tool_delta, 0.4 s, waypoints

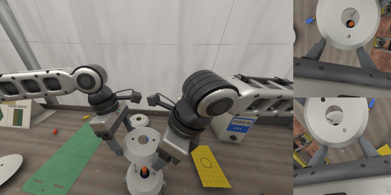R 44 270 172, -25 96 14, 46 -1 89, 76. L -69 270 212, 28 96 -5, -20 1 -98, 77. Base. Camera 459, 0 48 88, 100 0 0

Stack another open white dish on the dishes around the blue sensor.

R494479488500502502499 L516524496499502502498 B500500500
